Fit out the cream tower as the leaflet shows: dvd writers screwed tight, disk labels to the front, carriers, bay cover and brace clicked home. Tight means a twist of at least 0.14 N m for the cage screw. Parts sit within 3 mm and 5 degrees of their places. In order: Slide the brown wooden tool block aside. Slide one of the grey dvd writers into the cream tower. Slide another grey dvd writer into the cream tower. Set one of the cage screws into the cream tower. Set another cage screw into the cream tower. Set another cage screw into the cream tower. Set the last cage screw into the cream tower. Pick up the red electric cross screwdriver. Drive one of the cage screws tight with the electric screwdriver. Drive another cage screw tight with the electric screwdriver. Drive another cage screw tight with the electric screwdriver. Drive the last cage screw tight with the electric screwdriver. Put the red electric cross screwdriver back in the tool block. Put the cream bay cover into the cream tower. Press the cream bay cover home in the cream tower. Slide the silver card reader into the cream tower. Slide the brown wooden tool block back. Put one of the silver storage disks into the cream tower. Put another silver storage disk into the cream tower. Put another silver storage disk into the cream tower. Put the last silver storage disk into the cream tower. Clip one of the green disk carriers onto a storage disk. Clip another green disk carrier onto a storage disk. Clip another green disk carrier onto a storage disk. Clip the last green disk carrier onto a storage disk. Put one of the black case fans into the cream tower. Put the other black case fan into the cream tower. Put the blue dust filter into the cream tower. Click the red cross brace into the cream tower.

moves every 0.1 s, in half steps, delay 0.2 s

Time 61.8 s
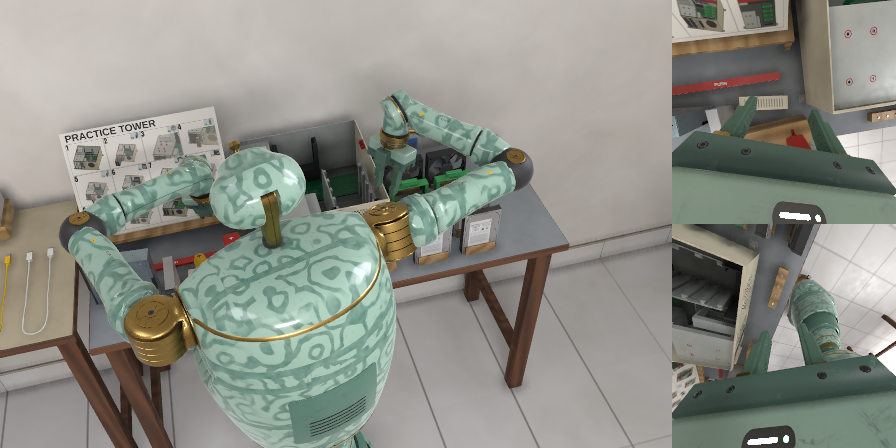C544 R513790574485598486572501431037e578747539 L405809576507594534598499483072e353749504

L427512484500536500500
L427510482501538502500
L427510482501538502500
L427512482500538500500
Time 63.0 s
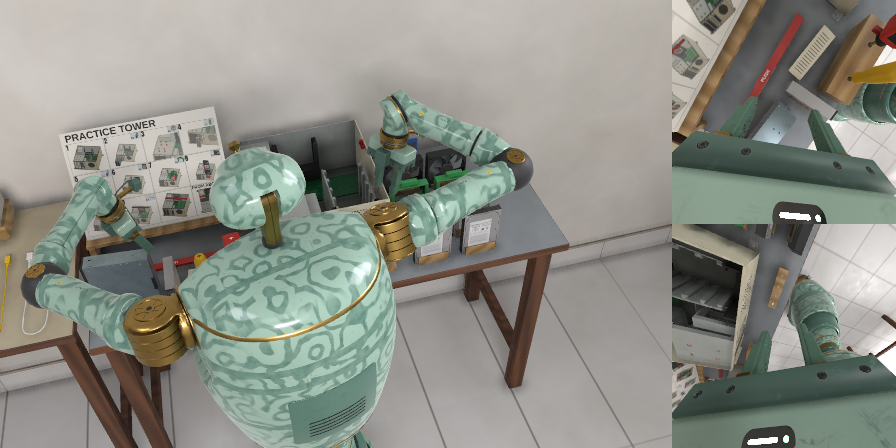C544 R513790574485598486572501431037e578747539 L357817566530594518552500414072e337762484

L427512482501536502500
L432510485501534502500
L443508487501528502500
L468504492501516502500
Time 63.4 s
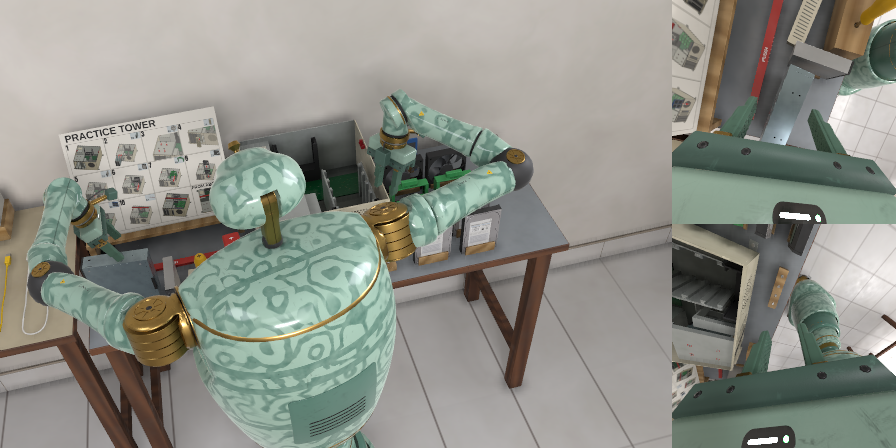C544 R513790574486598486572501431037e578747539 L341820562534594509526499403072e339763487

hold
hold
hold
hold
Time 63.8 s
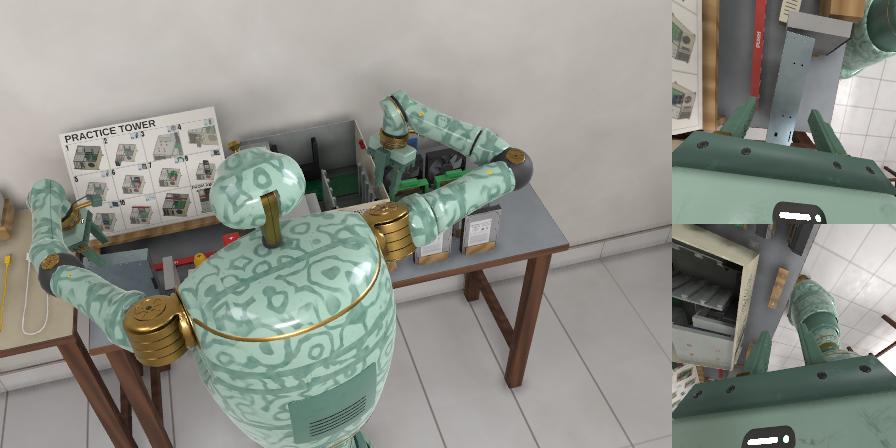C544 R513790574486598486572501431037e578748539 L333821561535593504512500401072e342763492

hold
hold
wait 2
L501520497
L505540496500502500500
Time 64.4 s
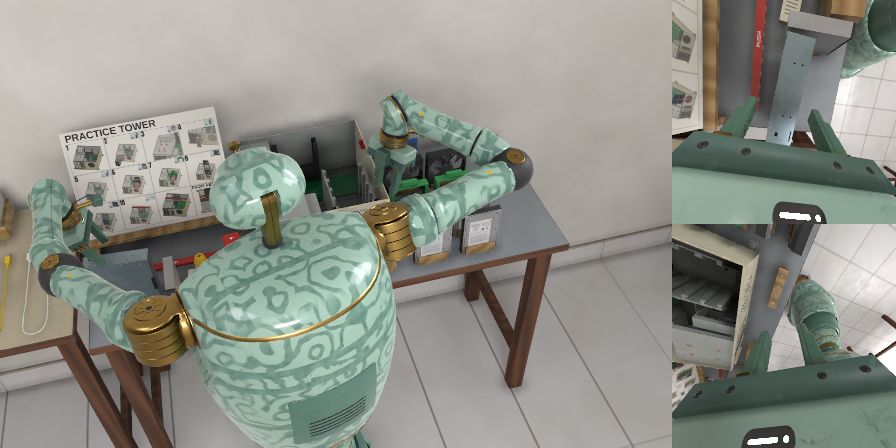C544 R513790574486598486572501431037e578748539 L333821561535594505513500401072e342763492

L507546496
L507546496
L508542497
L508540499
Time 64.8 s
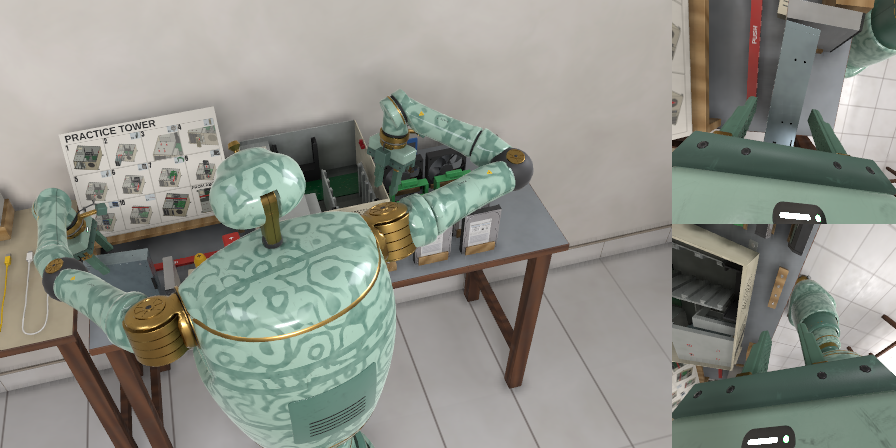C544 R513790574486598486572501431037e578748539 L334829560535594504512500401072e343767492

L506536500
L504532501
L503516501
hold
